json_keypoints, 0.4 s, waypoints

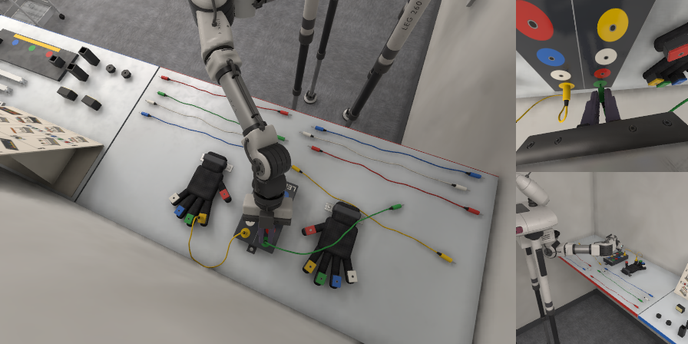R 877 91 917, 61 26 -75, -41 91 -1, 11. Base. Camera 873 119 1534, -21 -21 -95, -50 86 -7
{"arm": {"points": [803.9, 60.3, 1006.7, 883.5, 77.4, 917.2, 871.1, 105.4, 916.8]}, "base": [0.0, 0.0, 0.000]}

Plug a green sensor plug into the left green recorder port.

{"arm": {"points": [803.4, 60.8, 982.6, 880.3, 82.7, 892.6, 872.2, 101.0, 892.3]}}
